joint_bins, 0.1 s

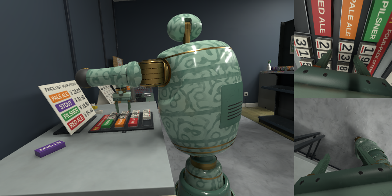R joints 69 78 -48 120 138 -130 -10, 398 -389 999, 0 0 -100, -99 -11 0, 85. L joints 99 40 -95 106 117 -98 52, 485 157 925, 3 -4 -100, 71 71 0, 68. Torso joints 288. Base. Camera -443 661 1188, 78 -59 -18, -61 -79 -7

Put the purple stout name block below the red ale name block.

128 128 128 128 128 128 128 197 125 147 131 136 126 129 111 157 128 128 128 128
